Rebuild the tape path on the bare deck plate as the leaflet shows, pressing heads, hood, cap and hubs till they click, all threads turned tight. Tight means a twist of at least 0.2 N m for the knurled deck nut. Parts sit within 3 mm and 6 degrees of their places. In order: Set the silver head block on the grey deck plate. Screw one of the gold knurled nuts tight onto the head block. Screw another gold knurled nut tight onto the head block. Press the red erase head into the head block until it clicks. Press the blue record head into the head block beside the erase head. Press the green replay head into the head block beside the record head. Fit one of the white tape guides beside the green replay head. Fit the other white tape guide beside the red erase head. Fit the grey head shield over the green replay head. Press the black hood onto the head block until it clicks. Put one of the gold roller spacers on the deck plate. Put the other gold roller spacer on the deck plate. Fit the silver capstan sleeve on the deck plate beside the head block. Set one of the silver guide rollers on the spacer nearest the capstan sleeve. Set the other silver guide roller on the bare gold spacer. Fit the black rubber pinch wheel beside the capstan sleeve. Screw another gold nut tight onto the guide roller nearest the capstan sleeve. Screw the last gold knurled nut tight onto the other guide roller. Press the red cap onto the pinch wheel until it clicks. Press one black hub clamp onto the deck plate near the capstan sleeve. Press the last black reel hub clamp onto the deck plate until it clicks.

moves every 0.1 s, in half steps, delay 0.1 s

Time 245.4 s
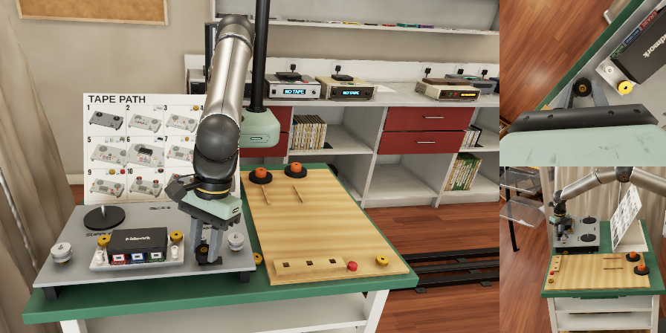C526 R481607373490598485416500554033e489516466

R501498502
R502502501501500498500
R503508503
R503512503
R503516503
R503518503
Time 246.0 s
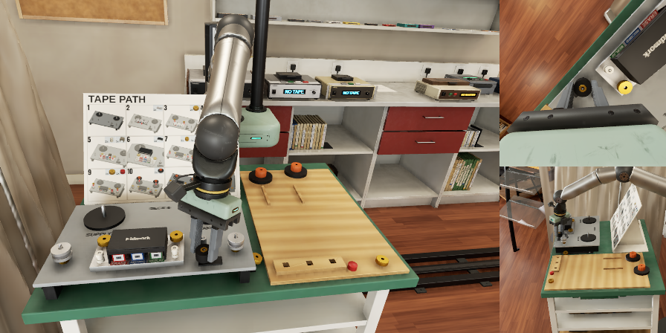C526 R481607373491598484416501554033e489516466

R503518503504500499500
R500500500502500499500
hold
hold
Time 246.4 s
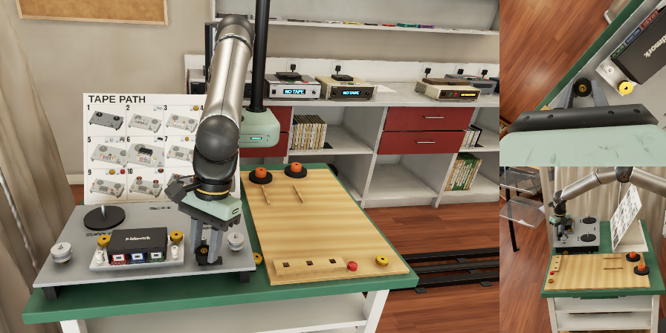C526 R481608373491598485416500554033e489517466

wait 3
R503502503502500499500
R503504503
R505504503
R504504501
R507504502
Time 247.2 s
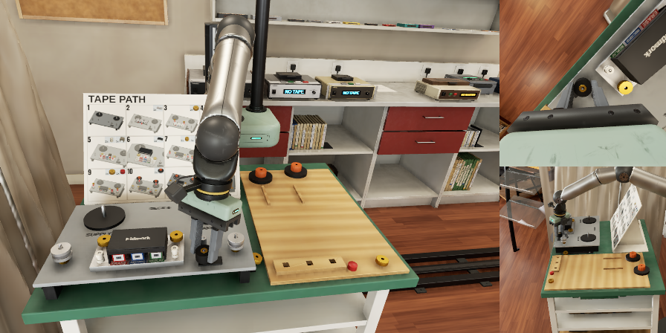C526 R481608373490598485416500554033e489517466

R507504504
R506504507
R505504509
R500504508
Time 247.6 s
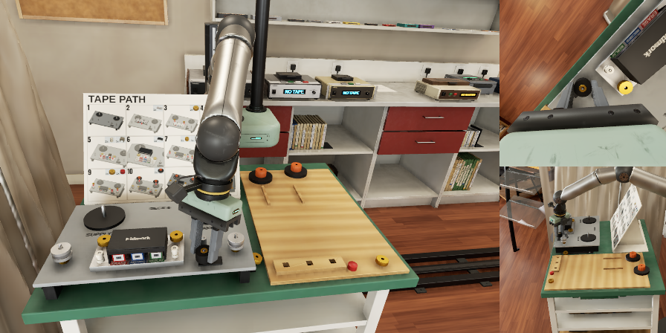C526 R481608373490598485416500554033e490516466

R500504506
R501504502
R502504499504500499500
R506504498
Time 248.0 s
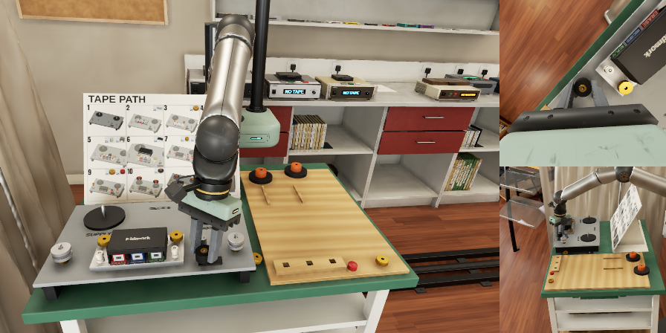C526 R481608373491598485416500554033e489517466

R508504500
R509504503
R509504508
R503504510
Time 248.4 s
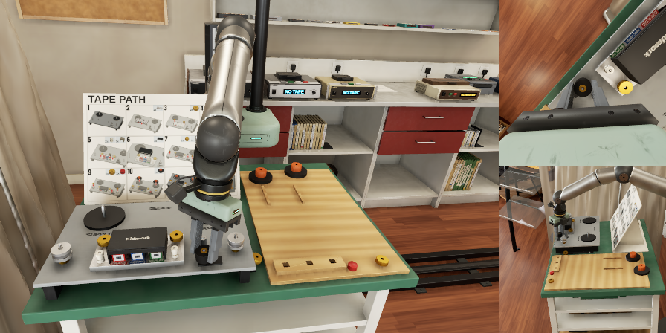C526 R481608373490598485416500554033e489517466

R499504511
R498504507
R497504503
R501504502
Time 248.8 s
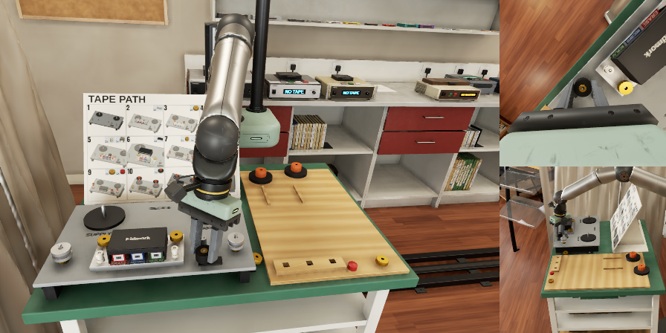C526 R481608373491598484416501554033e489516466

R503504503
R506504505
hold
hold
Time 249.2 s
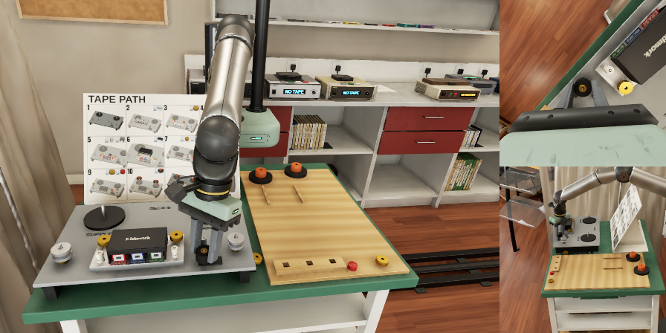C526 R481608373490598485416500554033e489517466

R503504503
hold
hold
R502506501
R502508501
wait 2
R503510503
R502510501
hold
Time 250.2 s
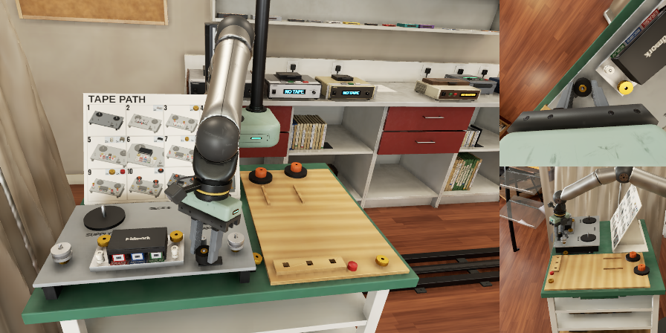C526 R481608373490598485416500554033e489517466

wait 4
R501510502
hold
R501512502
R501510502
hold
